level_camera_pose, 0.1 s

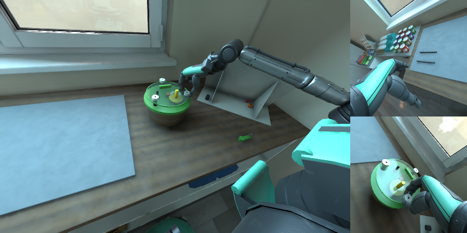R 83 294 451, -2 100 1, -78 -2 63, 17, tips 15 30 124, 24 60 124, 6 63 125, -10 40 60, -21 39 55. L -525 237 -79, 0 100 0, 90 0 -43, 96, tips 15 12 123, 21 -106 124, 4 -106 125, -13 -107 122, -28 -104 102. Base. Head -35 35. Camera 450, 8 70 71, 99 -12 0
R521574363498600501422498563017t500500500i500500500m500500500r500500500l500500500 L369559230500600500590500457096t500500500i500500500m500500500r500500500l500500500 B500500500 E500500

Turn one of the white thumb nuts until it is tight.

R521574363500600502456498590001t501516495i499496499m500491496r500501497l500501498
